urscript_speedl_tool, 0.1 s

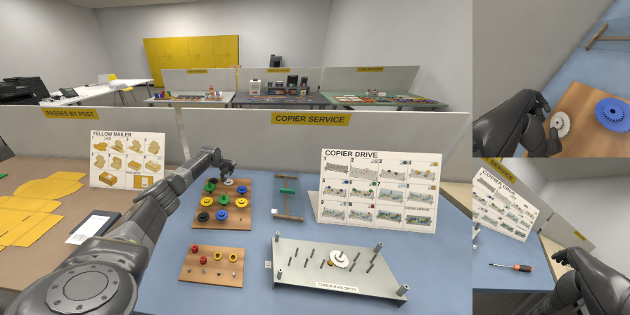R 568 388 -32, 24 91 34, 52 -42 74, 96, tips 15 -12 123, 21 106 124, 4 106 125, -13 107 122, -28 104 102. L -57 568 719, 0 100 -1, -47 -1 -88, 18, tips 17 -24 107, 17 -70 108, 6 -43 74, -10 -40 66, -22 -39 60. Base. Head 38 30. Camera 609, -1 52 85, 100 2 0

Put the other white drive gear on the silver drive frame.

speedl(in_tool([0.000, 0.000, 0.000, 0.00, 0.00, 0.00]), a=5) # right
rq_move(0) # right
set_thumb([0.000, 0.000, 0.000]) # right
set_index([0.000, 0.000, 0.000]) # right
set_middle([0.000, 0.000, 0.000]) # right
set_ring([0.000, 0.000, 0.000]) # right
set_little([0.000, 0.000, 0.000]) # right
speedl(in_tool([0.000, 0.000, 0.000, 0.00, 0.00, 0.00]), a=5) # left
rq_move(207) # left
set_thumb([0.000, 0.000, 0.000]) # left
set_index([0.000, 0.000, 0.000]) # left
set_middle([0.000, 0.000, 0.000]) # left
set_ring([0.000, 0.000, 0.000]) # left
set_little([0.000, 0.000, 0.000]) # left
set_base([0.000, 0.000, 0.00])
set_head([0.00, 0.00])
